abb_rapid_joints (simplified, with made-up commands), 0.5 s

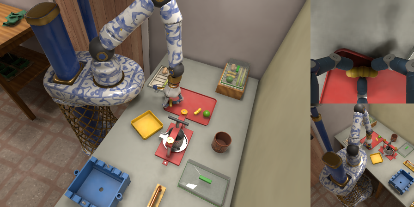R joints -23 44 -18 129 44 17 -101, 377 35 13, -7 -1 -100, 38 92 -4, 34, tips 0 -25 133, 21 13 133, -21 12 133. Torso joints 591. Base. Camera 446 -669 882, -13 61 -78, 98 21 0
MoveAbsJ [-22.6,43.5,-17.5,129.4,43.7,17.3,-101.1], v10, fine, tool0;
g_MoveTo 33.6;
Set_thumb [0.0,-25.0,132.8];
Set_index [21.3,12.6,132.9];
Set_middle [-21.3,12.3,132.7];
Set_torso [590.8];
Set_base [0.0,0.0,0.0];

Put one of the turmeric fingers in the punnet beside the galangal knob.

MoveAbsJ [-22.5,43.6,-17.5,129.4,43.7,17.3,-101.1], v10, fine, tool0;
g_MoveTo 15.6;
Set_thumb [0.0,-16.9,132.8];
Set_index [12.1,7.2,133.0];
Set_middle [-12.8,7.8,132.8];
Set_base [-0.1,0.1,0.0];
